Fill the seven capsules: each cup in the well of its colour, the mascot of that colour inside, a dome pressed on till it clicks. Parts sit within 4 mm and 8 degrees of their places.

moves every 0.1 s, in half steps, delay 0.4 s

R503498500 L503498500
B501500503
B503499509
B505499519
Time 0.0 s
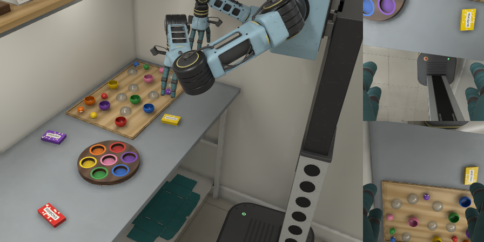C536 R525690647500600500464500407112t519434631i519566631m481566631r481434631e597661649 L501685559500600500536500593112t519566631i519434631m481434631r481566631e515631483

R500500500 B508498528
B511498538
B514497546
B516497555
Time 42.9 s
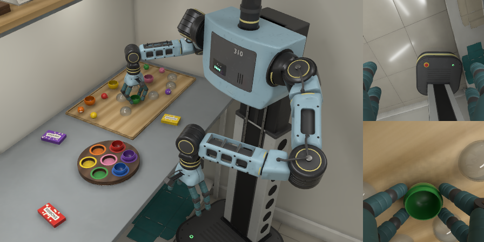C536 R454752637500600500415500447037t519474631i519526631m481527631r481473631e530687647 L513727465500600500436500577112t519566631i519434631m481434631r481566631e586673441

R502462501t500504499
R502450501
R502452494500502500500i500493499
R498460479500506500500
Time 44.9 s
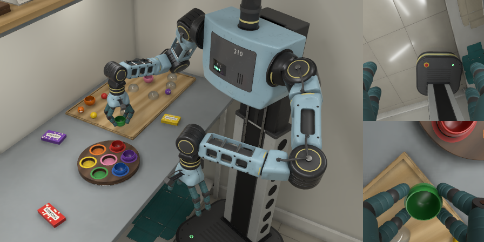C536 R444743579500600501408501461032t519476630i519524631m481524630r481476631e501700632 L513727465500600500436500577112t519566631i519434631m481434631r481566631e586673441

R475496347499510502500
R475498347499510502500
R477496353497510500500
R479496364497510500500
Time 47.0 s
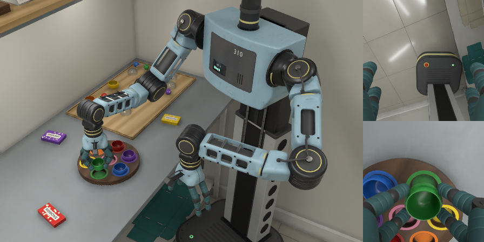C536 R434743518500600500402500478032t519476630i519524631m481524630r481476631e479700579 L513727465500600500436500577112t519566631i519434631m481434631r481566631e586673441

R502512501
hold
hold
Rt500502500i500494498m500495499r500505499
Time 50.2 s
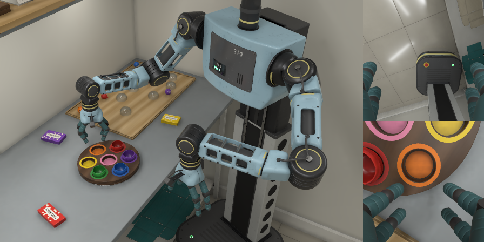C536 R421746565500600499403500475048t519468631i519532631m481532631r481468631e481701612 L513727465500600500436500577112t519566631i519434631m481434631r481566631e586673441

R464498646
R466498648502498501500
R466498648
R466498648502498501500
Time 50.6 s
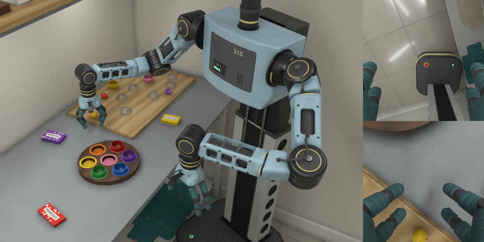C536 R415746588500600499404500473048t519468631i519532631m481532631r481468631e483697624 L513727465500600500436500577112t519566631i519434631m481434631r481566631e586673441

R466498640502498501500
R470498628502496501500
R476498609
R482498583
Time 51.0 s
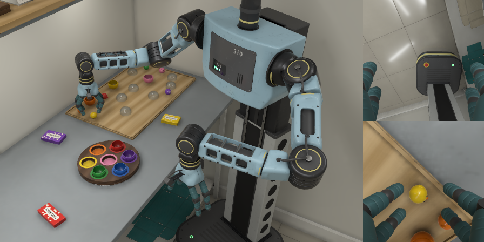C536 R409746611500600499404500472048t519468631i519532631m481532631r481468631e483692631 L513727465500600500436500577112t519566631i519434631m481434631r481566631e586673441

R489498556
hold
hold
hold
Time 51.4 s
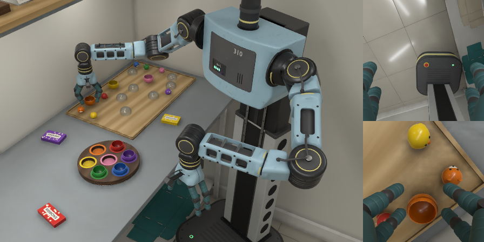C536 R405746627500600499404500470048t519468631i519532631m481532631r481468631e481688634 L513727465500600500436500577112t519566631i519434631m481434631r481566631e586673441

hold
hold
R503512500
R503524500500498500500
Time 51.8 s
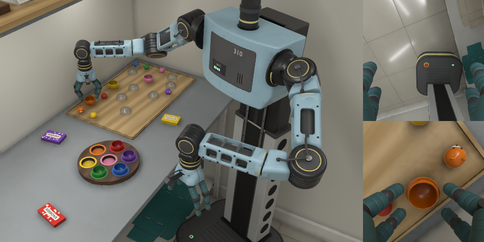C536 R403746633500600499405500470048t519468631i519532631m481532631r481468631e480686635 L513727465500600500436500577112t519566631i519434631m481434631r481566631e586673441

R503532500
R503528500
R503518500
hold
hold
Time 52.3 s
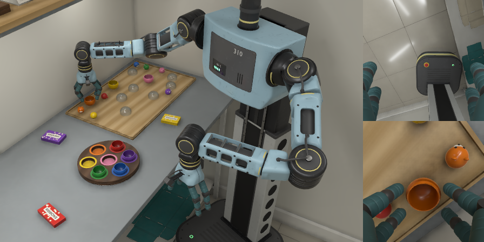C536 R403749633500600500405500470048t519468631i519532631m481532631r481468631e480686634 L513727465500600500436500577112t519566631i519434631m481434631r481566631e586673441

R503500500
hold
hold
Rt500506500i500494500m500494500r500506500
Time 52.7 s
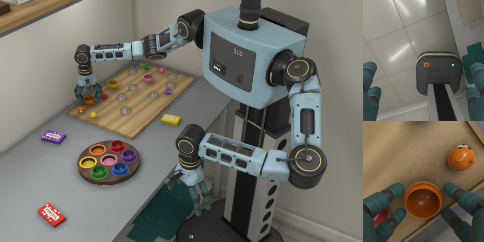C536 R403752633500600500405500469048t519468631i519532631m481532631r481468631e479687634 L513727465500600500436500577112t519566631i519434631m481434631r481566631e586673441

Rt500501500i500498500m500498500r500502500
Rt500504499i500492498m500493499r500507499
Rt500505500i500495500m500495500r500505500
Rt500504500i500495500
Rt500504501i500501501m500496501r500504501
Rt500501500i500497500m500497500r500503500
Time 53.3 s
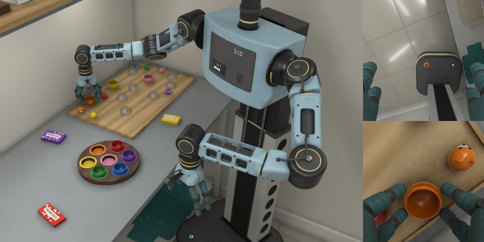C536 R403752633500600500405500469041t519471631i519529631m481529631r481471631e479687634 L513727465500600500436500577112t519566631i519434631m481434631r481566631e586673441

Rt500504499i500491498m500492498r500508498
R503496500t500503499i500491498m500493498r500506498
R503484500t500502499i500494498m500495498r500504498
R503470500m500496499r500504499
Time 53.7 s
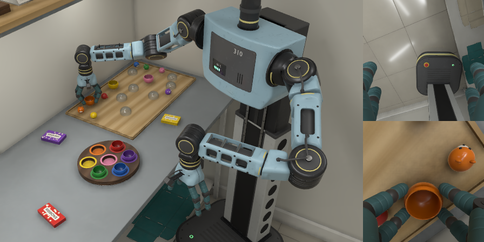C536 R403752633500600500405500469036t519474631i519527631m481526631r481475631e479687634 L513727465500600500436500577112t519566631i519434631m481434631r481566631e586673441

R503454500502500501500i500496499
R504448498m500497499
R508454486500502500500
R512466469
R517480441500504500500
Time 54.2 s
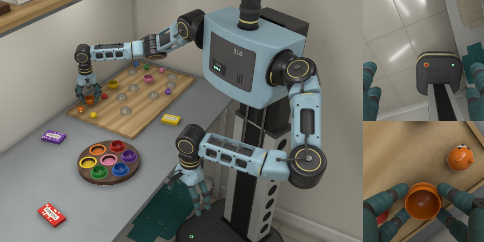C536 R403750633500600500405500469034t519474631i519524631m481524631r481475631e480686635 L513727465500600500436500577112t519566631i519434631m481434631r481566631e586673441

R526490415
R533496388500504500500
R540498369t500503500i500495499m500496500r500505499
R541498357498504499500m500495499r500506498
